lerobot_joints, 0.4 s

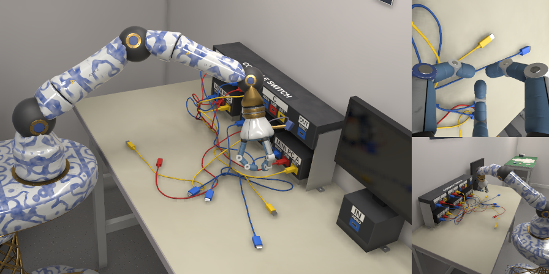R joints 0 52 -44 67 10 58 123, 591 -334 98, -2 -46 -89, -90 -39 22, 18, tips 0 -17 132, 15 8 133, -15 9 132. Torso joints 497. Base. Camera -131 -1223 909, 43 72 -53, 88 -47 7
{"j1.pos": -0.2, "j2.pos": 52.1, "j3.pos": -43.8, "j4.pos": 66.6, "j5.pos": 10.0, "j6.pos": 58.4, "j7.pos": 122.9, "grip.pos": 13, "thumb_x.pos": 0.0, "thumb_y.pos": -16.9, "thumb_z.pos": 132.4, "index_x.pos": 14.9, "index_y.pos": 8.2, "index_z.pos": 132.8, "middle_x.pos": -14.8, "middle_y.pos": 8.5, "middle_z.pos": 132.5, "t1.pos": 497.2, "forward.pos": 0.0, "left.pos": 0.0, "turn_left.pos": 0.0}

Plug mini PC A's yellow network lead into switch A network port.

{"j1.pos": 0.1, "j2.pos": 53.4, "j3.pos": -43.5, "j4.pos": 66.8, "j5.pos": 10.3, "j6.pos": 56.9, "j7.pos": 123.2, "grip.pos": 13, "thumb_x.pos": 0.0, "thumb_y.pos": -16.9, "thumb_z.pos": 132.4, "index_x.pos": 15.1, "index_y.pos": 8.3, "index_z.pos": 133.0, "middle_x.pos": -15.1, "middle_y.pos": 8.7, "middle_z.pos": 132.1, "t1.pos": 497.2, "forward.pos": 0.0, "left.pos": 0.0, "turn_left.pos": 0.0}
